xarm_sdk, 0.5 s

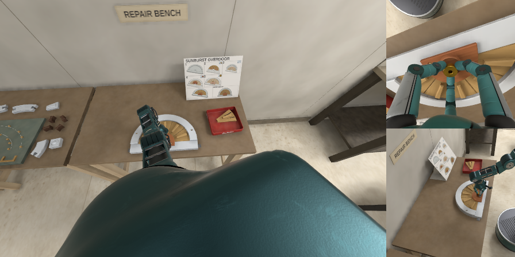R 498 -116 907, 2 -2 -100, 99 15 2, 22, tips 0 -19 151, 16 9 151, -18 10 152. Base. Head -37 61. Camera 83 -39 1720, 39 -30 -87, -60 -80 0
arm.set_servo_cartesian([497.6, -116.3, 906.7, 179.0, 1.1, 98.7])
arm.set_gripper_position(129)
arm.move_thumb(0.0, -19.3, 151.3)
arm.move_index(16.1, 9.3, 150.9)
arm.move_middle(-18.0, 10.4, 151.9)
base.move(0.0, 0.0, 0.0)
head.move(-37.2, 60.5)

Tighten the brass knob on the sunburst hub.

arm.set_servo_cartesian([497.7, -118.3, 906.6, 179.1, -0.4, 30.6])
arm.set_gripper_position(42)
arm.move_thumb(0.0, 9.9, 134.0)
arm.move_index(-18.0, -9.7, 123.9)
arm.move_middle(19.0, -11.6, 121.9)
